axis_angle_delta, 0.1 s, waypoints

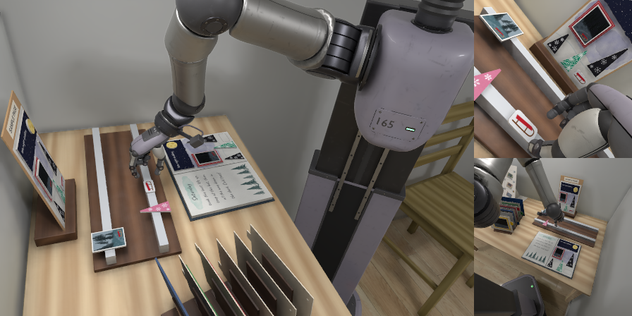R 210 -479 68, 0 0 -100, 64 -77 0, 20, tips 13 17 105, 12 62 106, 5 36 63, -8 34 56. Base. Camera 764 -127 623, -77 -20 -61, -33 94 11

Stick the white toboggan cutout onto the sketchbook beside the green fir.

position: -0.1 0.1 -2.2; rotation: 0.40 -0.92 0.04 0.2; gripper: 2.0; thumb: 0.0 0.0 0.0; index: 0.0 0.0 0.0; middle: 0.0 0.1 0.0; ring: 0.0 -0.1 -0.1
base: 0.0 0.0 0.0
